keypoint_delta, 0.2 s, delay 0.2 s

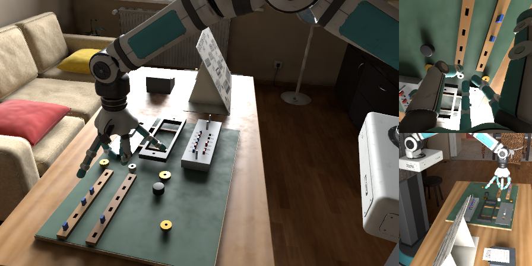R -183 494 661, 1 100 1, -58 0 82, 26, tips 0 -21 147, 112 -36 129, 12 17 147, -12 17 147, -108 -35 133. Base. Camera 591, 3 53 85, 100 -5 0

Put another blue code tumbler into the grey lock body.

R439514439511499526484499471t500500500i500500500m500500500r500500500l496499496
